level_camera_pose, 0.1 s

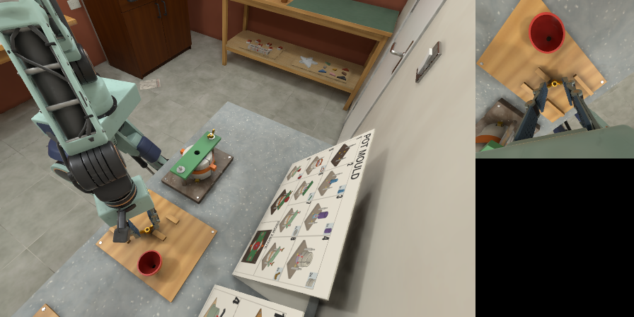R -214 589 215, -1 100 0, -86 -1 -51, 39. Base. Camera 1482, 5 79 61, 100 -6 0
R446647304499600500414499449039 B500500500

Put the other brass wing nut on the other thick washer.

R447638306499600500417499444031
